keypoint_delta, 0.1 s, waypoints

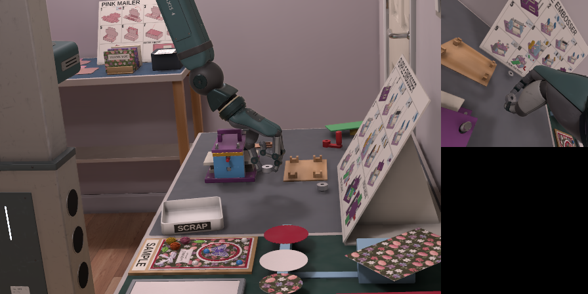R 64 533 1538, 4 100 -2, 93 -5 -36, 10, tips 15 28 124, 15 63 125, 7 44 66. Base. Camera 591, -2 30 95, 100 8 0

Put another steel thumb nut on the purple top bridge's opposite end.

R476454533508499496489500503t501508498i501493498m500500498 B500500500
